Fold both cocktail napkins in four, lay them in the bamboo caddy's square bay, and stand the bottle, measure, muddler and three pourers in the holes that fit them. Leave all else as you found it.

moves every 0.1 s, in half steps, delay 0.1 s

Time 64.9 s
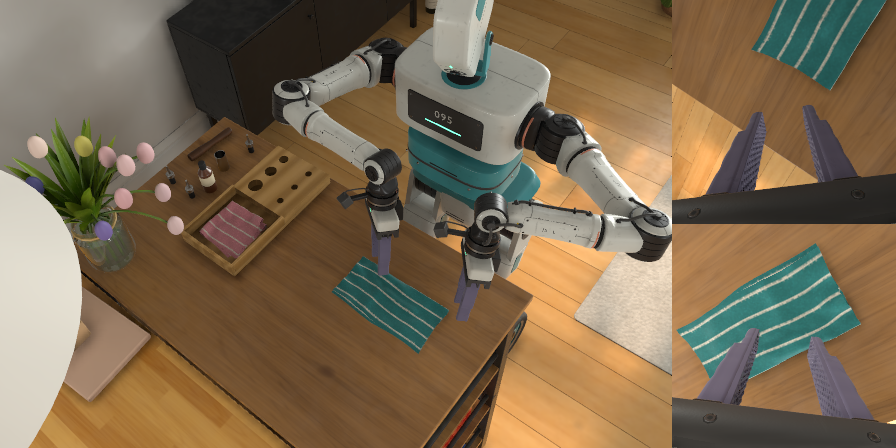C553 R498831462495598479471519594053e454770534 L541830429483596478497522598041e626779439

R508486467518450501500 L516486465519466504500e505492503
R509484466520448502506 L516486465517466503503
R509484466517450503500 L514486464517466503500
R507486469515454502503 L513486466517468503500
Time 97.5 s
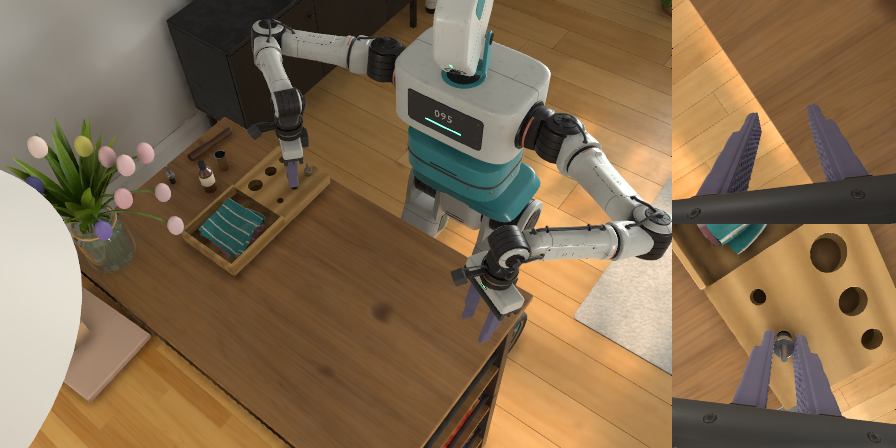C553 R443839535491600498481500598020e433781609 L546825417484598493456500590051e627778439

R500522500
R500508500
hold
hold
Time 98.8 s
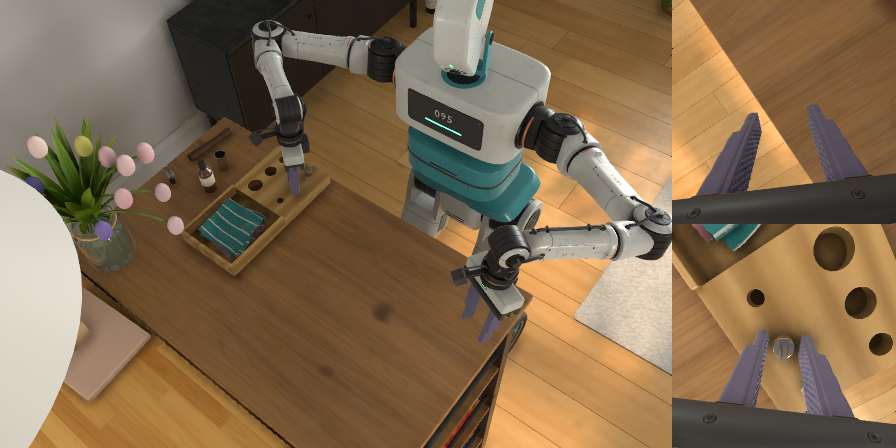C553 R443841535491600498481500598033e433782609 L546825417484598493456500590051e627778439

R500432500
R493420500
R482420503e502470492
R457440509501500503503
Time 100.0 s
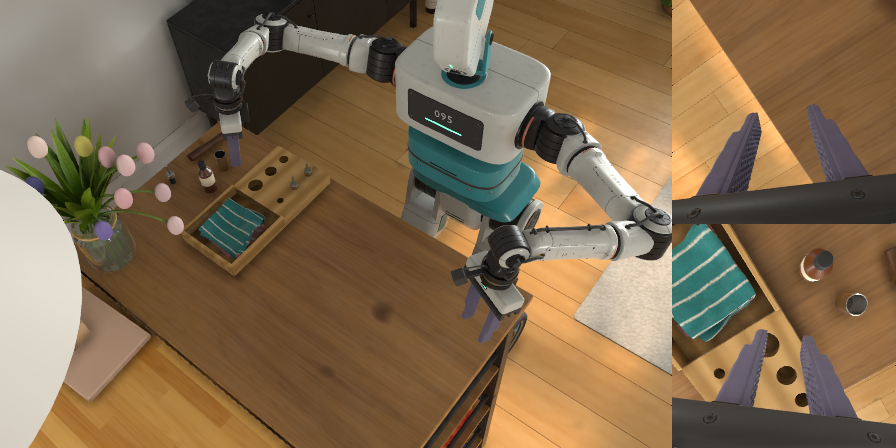C553 R403820544488599497482500598036e434779612 L546825417484598493456500590051e627778439

R394502520500500507500e496492484
R393502522e496488479
R393502522499500506500
R396508521499500506500
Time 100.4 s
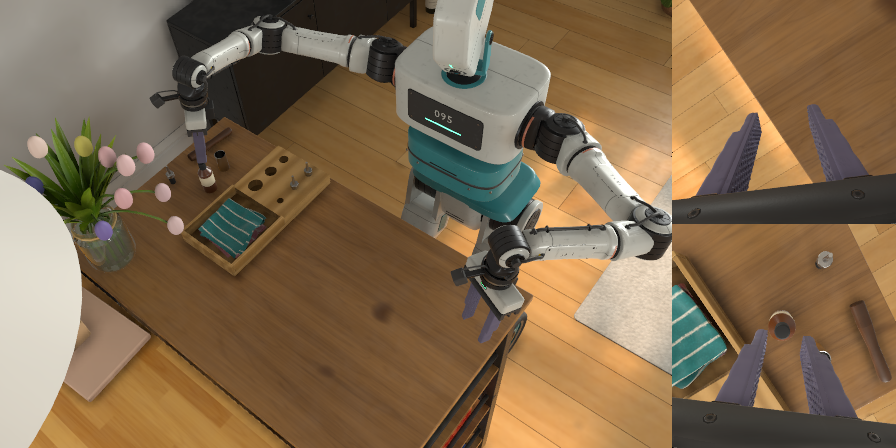C553 R380820548486599497481500598036e432777607 L546825417484598493456500590051e627778439

R402518520
R415526517
R434526512
R456518506
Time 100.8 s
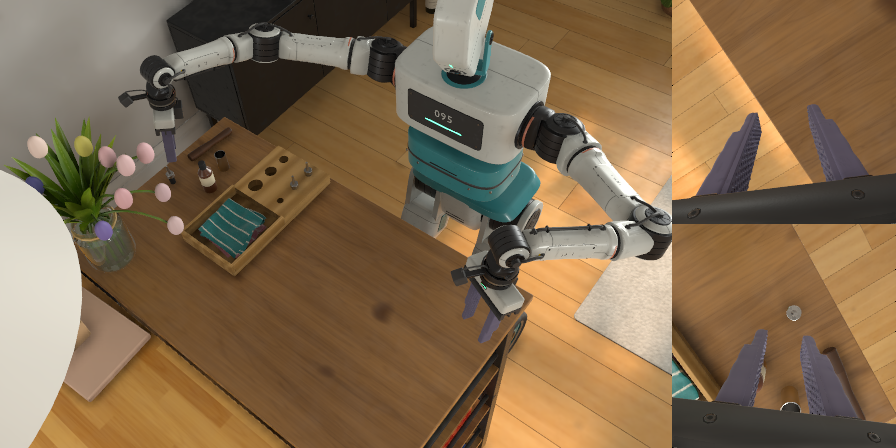C553 R361824553485599496481501598036e431776596 L546825417484598493456500590051e627778439

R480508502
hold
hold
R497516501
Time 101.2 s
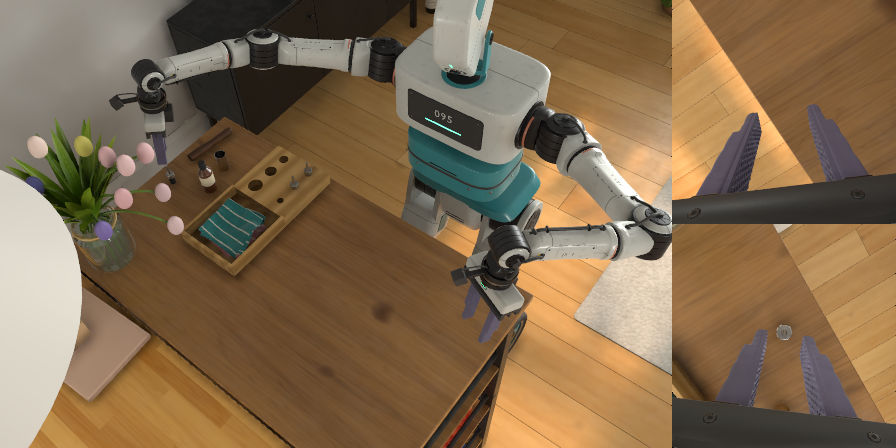C553 R357826553483599497481500598036e431777594 L546825417484598493456500590051e627778439

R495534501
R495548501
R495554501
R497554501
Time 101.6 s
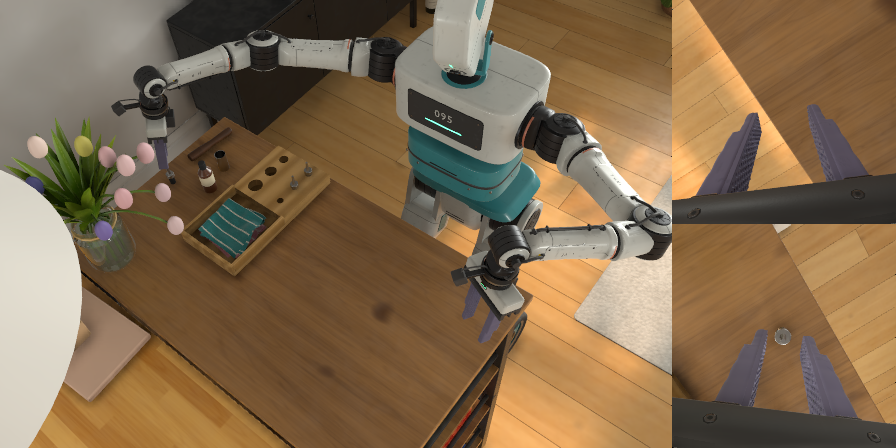C553 R356834553483599497481500598036e430780595 L546825417484598493456500590051e627778439

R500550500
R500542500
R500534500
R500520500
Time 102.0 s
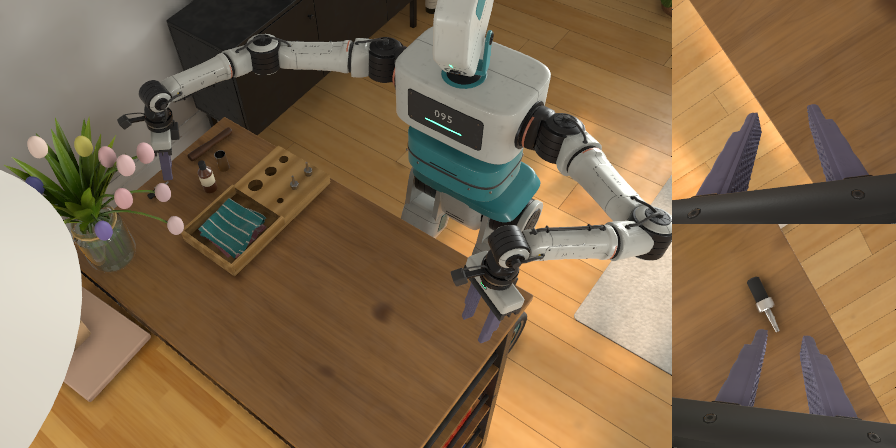C553 R356844553483598497481500598036e430784597 L546825417484598493456500590051e627778439

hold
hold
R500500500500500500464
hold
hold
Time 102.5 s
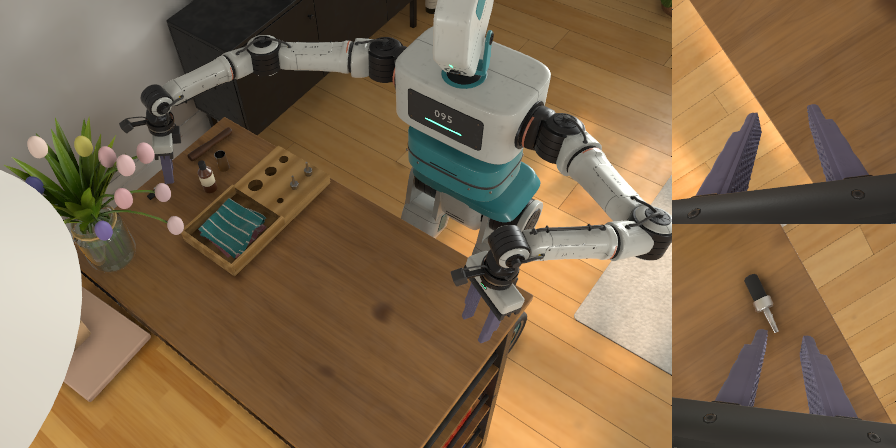C553 R356846554483598497481500598036e430784597 L546825417484598493456500590051e627778439

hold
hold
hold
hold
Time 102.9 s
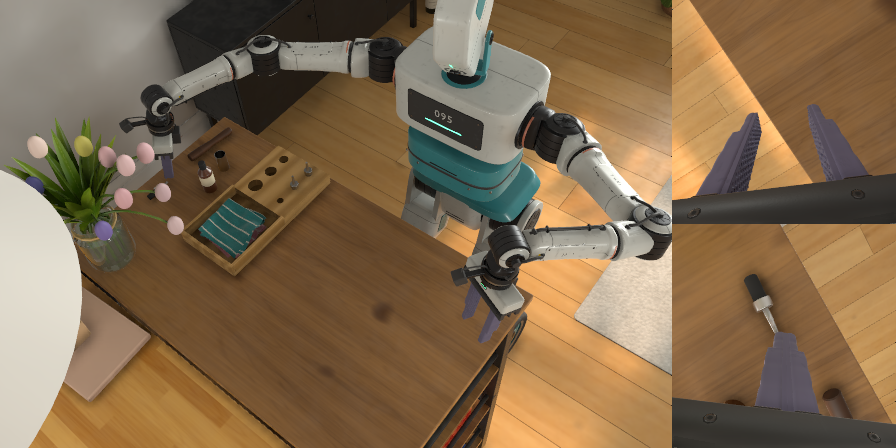C553 R356846554483598497481500598000e430784597 L546825417484598493456500590051e627778439

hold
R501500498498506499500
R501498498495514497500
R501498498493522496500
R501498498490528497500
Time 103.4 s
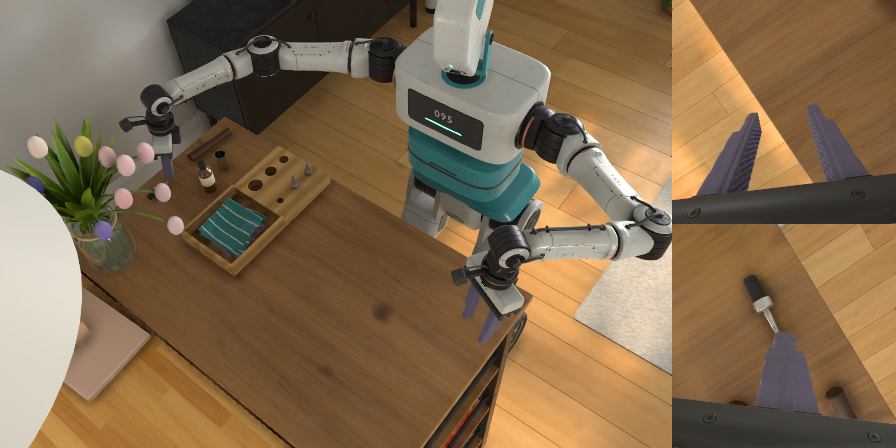C553 R356845553484599496488503599000e430784596 L546825417484598493456500590051e627778439

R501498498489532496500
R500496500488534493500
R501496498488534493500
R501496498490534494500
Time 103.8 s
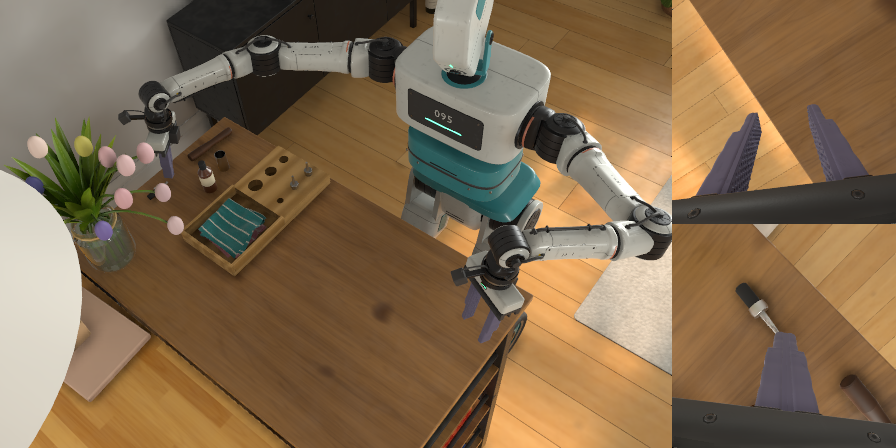C553 R356845553487599491513511599000e430784597 L546825417484598493456500590051e627778439

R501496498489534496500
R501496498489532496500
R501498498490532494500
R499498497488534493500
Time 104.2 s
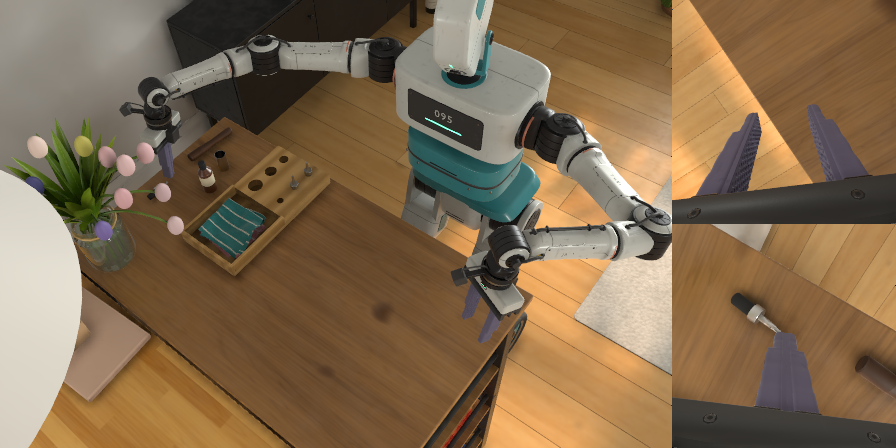C553 R357844553488598486538518591000e430785598 L546825417484598493456500590051e627778439

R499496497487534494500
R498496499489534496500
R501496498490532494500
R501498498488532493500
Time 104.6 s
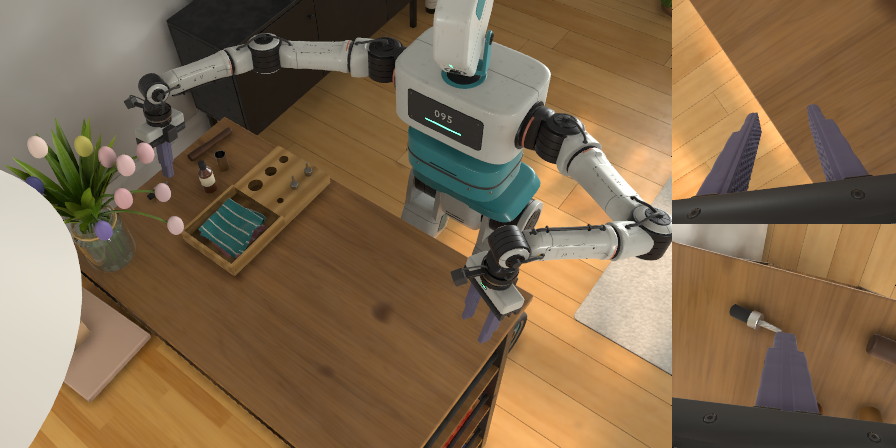C553 R356843552488597480561523576000e431785601 L546825417484598493456500590051e627778439

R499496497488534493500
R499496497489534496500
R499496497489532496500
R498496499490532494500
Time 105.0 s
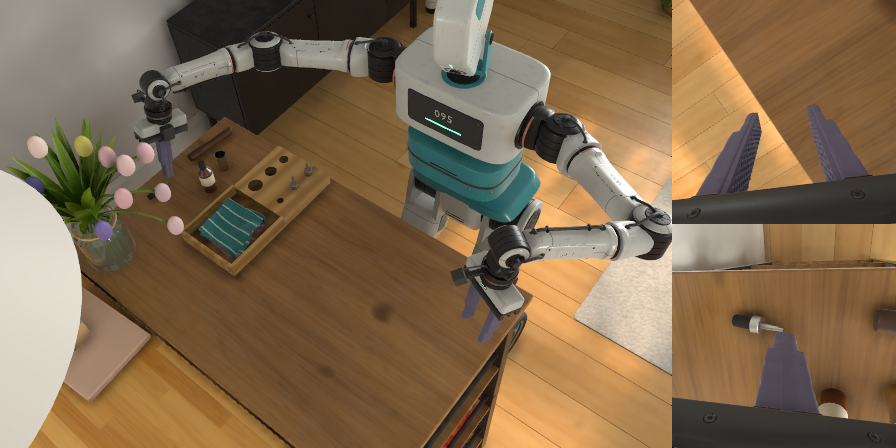C553 R356843551486596475578526556000e431786604 L546825417484598493456500590051e627778439

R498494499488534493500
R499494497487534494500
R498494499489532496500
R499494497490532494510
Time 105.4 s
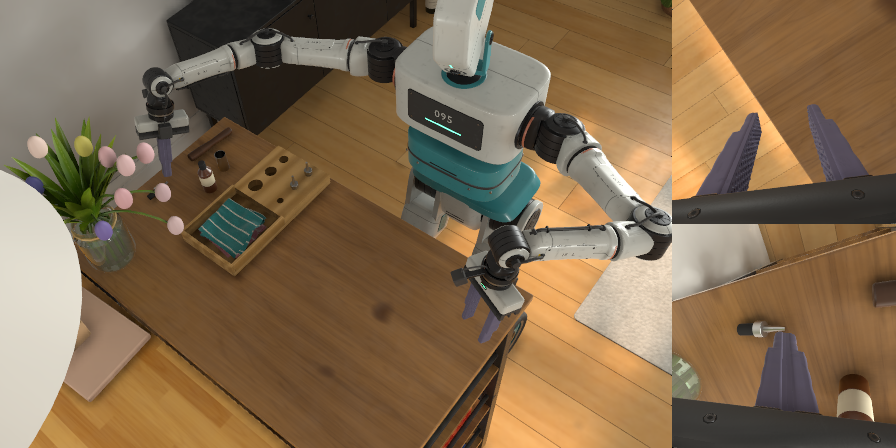C553 R356841551484594471591526532000e432786608 L546825417484598493456500590051e627778439

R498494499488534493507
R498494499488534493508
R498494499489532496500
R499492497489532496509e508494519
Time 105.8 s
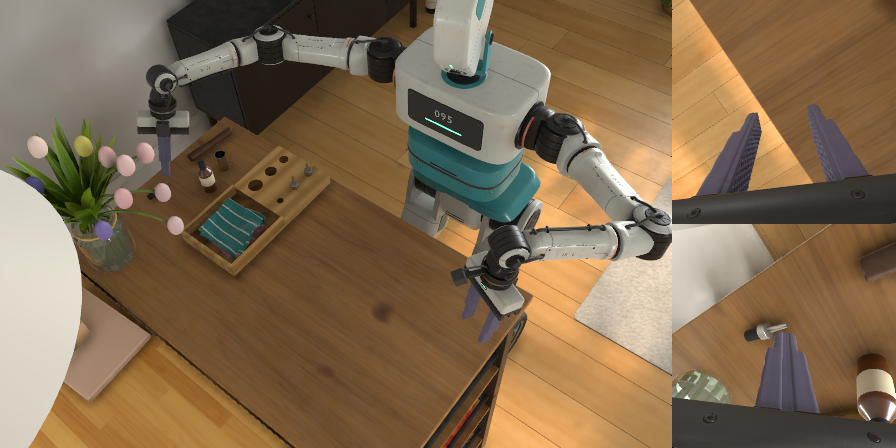C553 R356840551481592467597522506001e433787612 L546825417484598493456500590051e627778439

R498490499490534494500
R498488499488534493505
R497488498487532494500
R497486498489532496507
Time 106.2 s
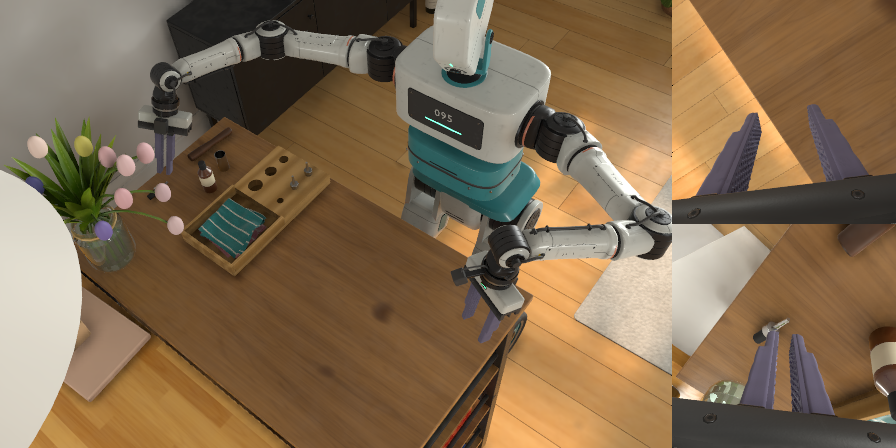C553 R355838550476590464596517480013e434786615 L546825417484598493456500590051e627778439

R498484499490534494500
R498480496488536493514
R498472496485542493500
R497466498484546492508
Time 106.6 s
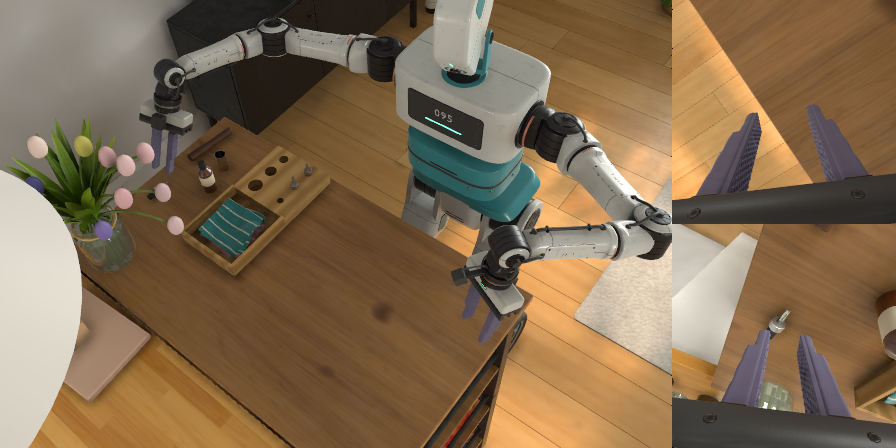C553 R355834550471588464588510453034e435785618 L546825417484598493456500590051e627778439

R497470498486542492500
R498478496490532494500
R498488496495518497500
hold
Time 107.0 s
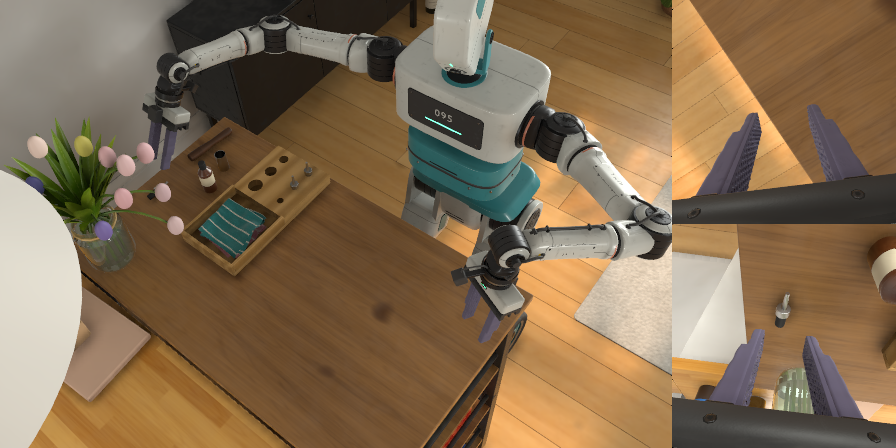C553 R354828549465587465572501430042e436785619 L546825417484598493456500590051e627778439

hold
hold
R495518497500500500500
R488538493500502500496
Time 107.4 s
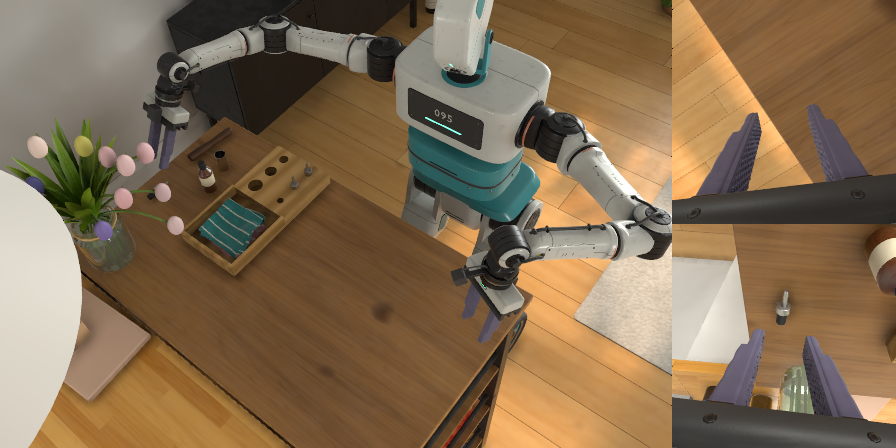C553 R354829549465587465571500430042e436785618 L546825417484598493456500590051e627778439

R482560487
R477568484
R482566487
R489556491499502502500
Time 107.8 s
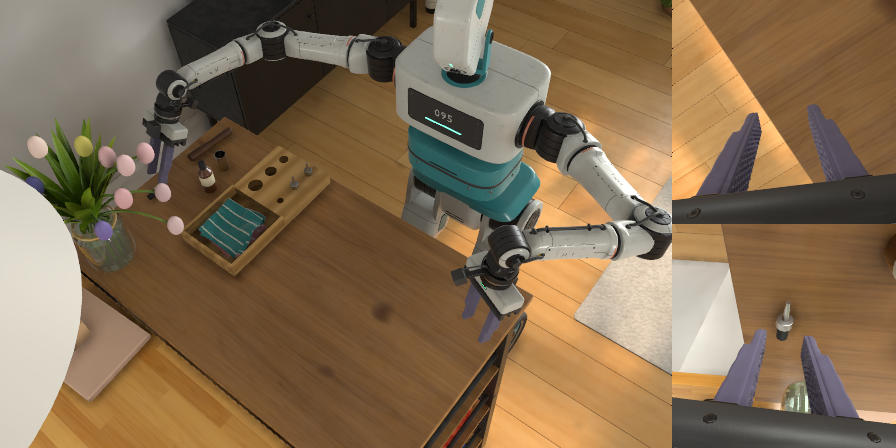C553 R350843546465587465570500429038e434788614 L546825417484598493456500590051e627778439

R494548494
R496540495
R498522499
R500506500
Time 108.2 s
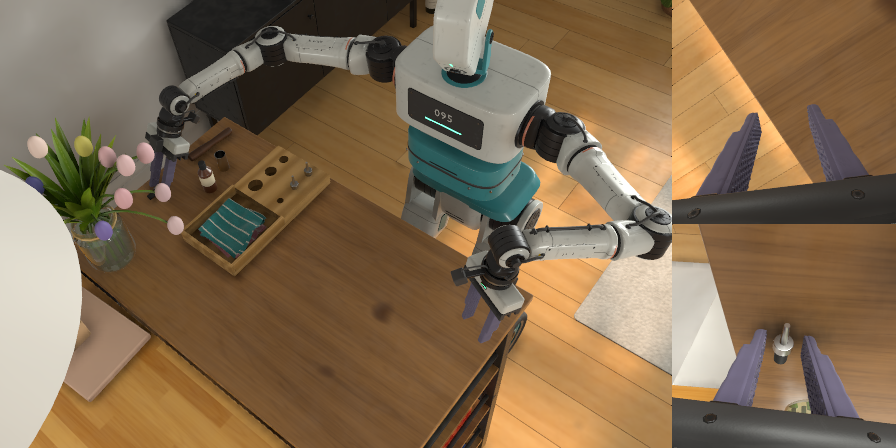C553 R349851545464586465570500429038e434790613 L546825417484598493456500590051e627778439

hold
R500500500500500500462
hold
hold
hold
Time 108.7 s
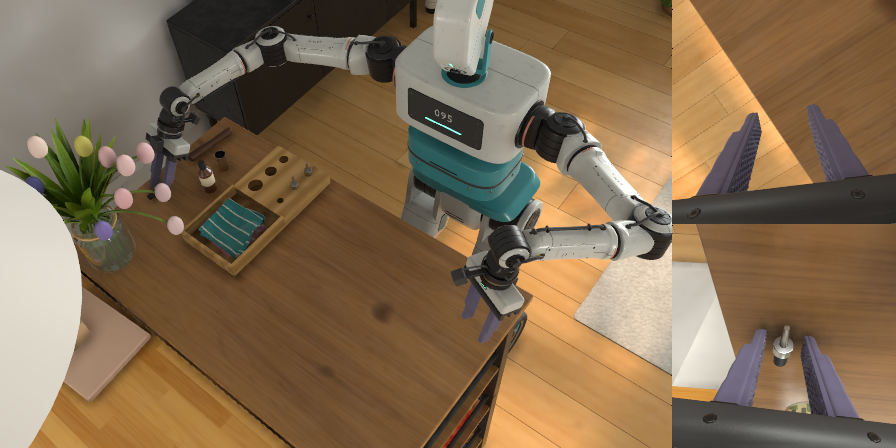C553 R349851545464586465570500428034e434790613 L546825417484598493456500590051e627778439

hold
hold
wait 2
R500476500500502496500
R502452501500506493500e495480490 Le502500501
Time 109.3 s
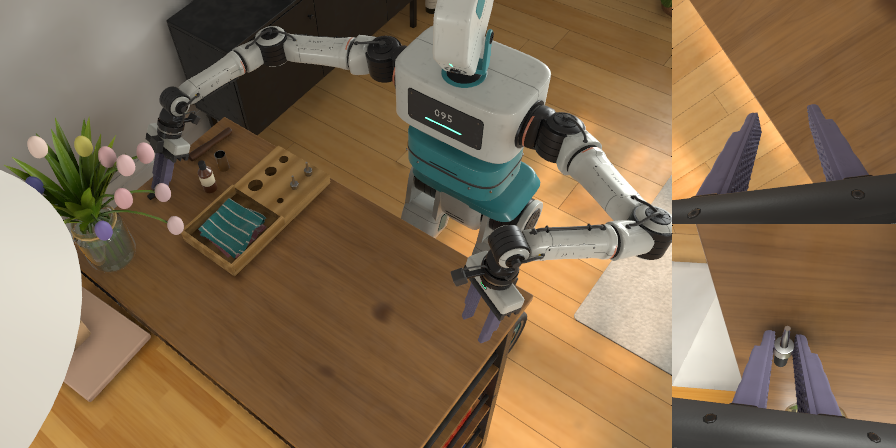C553 R349851545464587465570500428020e434790612 L546825417484598493456500590051e627778439

R510434499499512486500
R518432497499518478500
R526444495498522473500
R531460495496524472500
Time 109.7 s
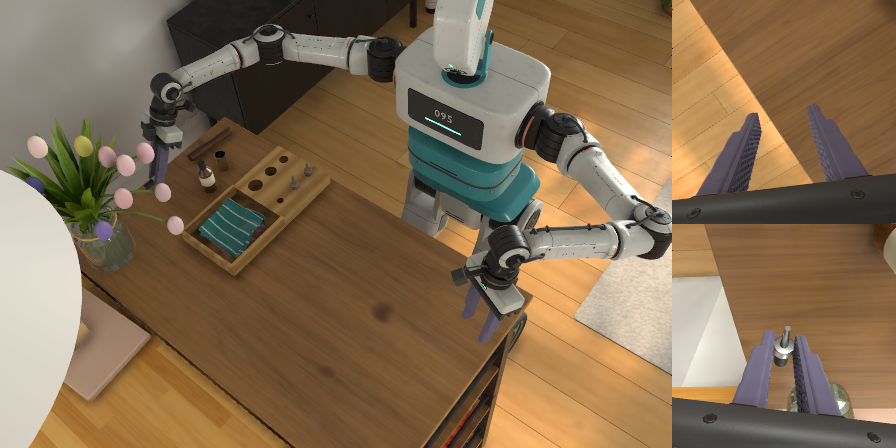C553 R351837545472590467561491421020e432785608 L546825417484598493456500590051e627778440

R536468494496528467500
R542470493497530466500
R543472491498530464500
R543470491497530463500
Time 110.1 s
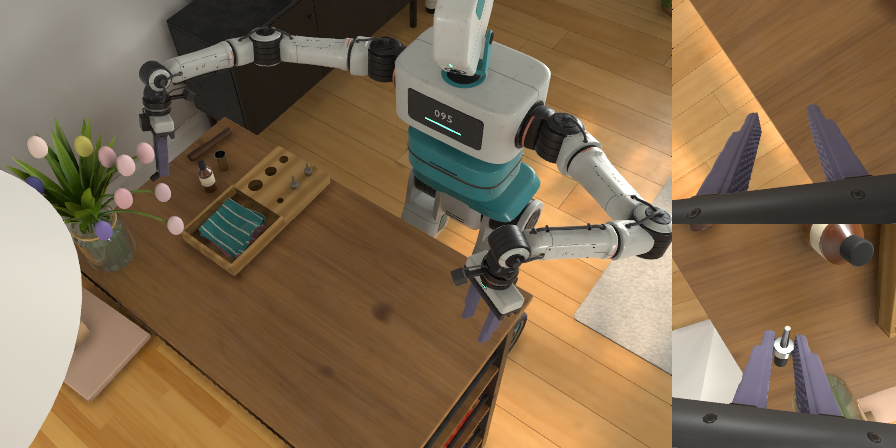C553 R360830543488594469539476411020e431781601 L546825417484598493456500590051e627778440

R544470489497530463500
R546468490497530463500
R547470488497530463500
R549472488496530465500
